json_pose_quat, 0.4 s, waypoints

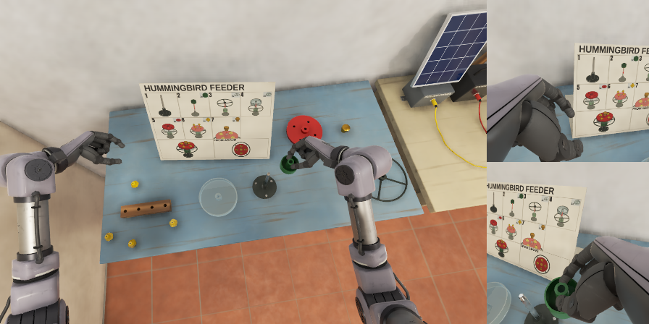R 452 -195 188, -9 59 -80, 99 2 -10, 5, tips 14 32 124, 22 60 125, 5 43 65, -12 41 57, -27 38 53. L 537 311 226, -9 -62 -78, -99 0 11, 20, tips 15 -22 124, 23 -71 125, 5 -44 75, -11 -40 66, -27 -38 60. Base. Camera 215 -8 855, 36 -5 -93, -15 -99 0
{"right": {"position": [0.452, -0.195, 0.188], "rotation": [0.254, -0.677, -0.666, -0.183], "gripper": 0.005, "thumb": [0.014, 0.032, 0.124], "index": [0.022, 0.060, 0.125], "middle": [0.005, 0.043, 0.065], "ring": [-0.012, 0.041, 0.057], "little": [-0.027, 0.038, 0.053]}, "left": {"position": [0.537, 0.311, 0.226], "rotation": [0.271, 0.680, -0.652, 0.195], "gripper": 0.020, "thumb": [0.015, -0.022, 0.124], "index": [0.023, -0.071, 0.125], "middle": [0.005, -0.044, 0.075], "ring": [-0.011, -0.040, 0.066], "little": [-0.027, -0.038, 0.060]}, "base": [0.000, 0.000, 0.000]}

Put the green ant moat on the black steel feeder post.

{"right": {"position": [0.437, -0.132, 0.215], "rotation": [0.261, -0.655, -0.687, -0.176], "gripper": 0.000, "thumb": [0.017, 0.044, 0.120], "index": [0.021, 0.048, 0.121], "middle": [0.005, 0.045, 0.063], "ring": [-0.012, 0.043, 0.055], "little": [-0.027, 0.040, 0.051]}, "left": {"position": [0.537, 0.312, 0.226], "thumb": [0.015, -0.023, 0.124], "index": [0.023, -0.071, 0.126], "little": [-0.027, -0.037, 0.060]}}
